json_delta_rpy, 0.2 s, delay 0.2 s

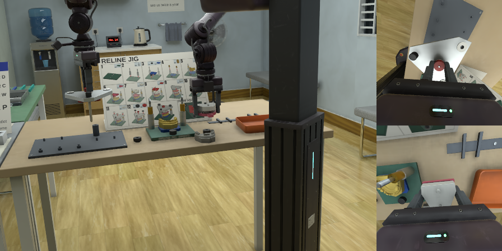R 277 -104 73, 0 0 -100, -62 -79 0, 72. L 511 234 197, 0 0 -100, 92 -39 0, 26. Base. Camera -602 1089 413, 61 -75 -26, -78 -62 -5

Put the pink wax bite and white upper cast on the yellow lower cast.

{"right": {"position": {"x": 28.3, "y": 37.2, "z": 8.5}, "grip": 0.56}, "left": {"position": {"x": 0.2, "y": 0.6, "z": -0.2}, "grip": 0.00}}
